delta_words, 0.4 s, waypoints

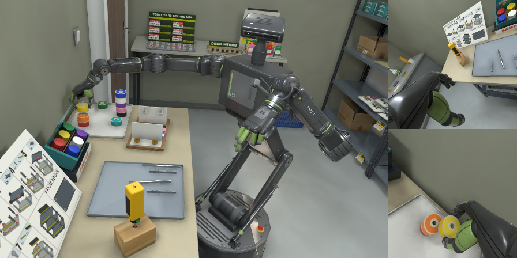R -487 714 1373, 1 100 -1, -98 1 -20, 48, tips 15 15 124, 24 79 125, 6 78 125, -10 43 56, -22 42 51. L 227 529 836, -1 100 0, 75 1 66, 74, tips 15 -2 124, 24 -91 125, 7 -91 125, -10 -40 66, -21 -39 59. Base. Camera 1652, 5 50 86, 100 -9 0

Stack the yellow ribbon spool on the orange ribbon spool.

R right 7 near 22 tipaway 0 close 15t501514498i499492499m500494498r500500500l501500500 L right 0 open 1t500500500i500500500m500499500r500500500l500500501 B500500500
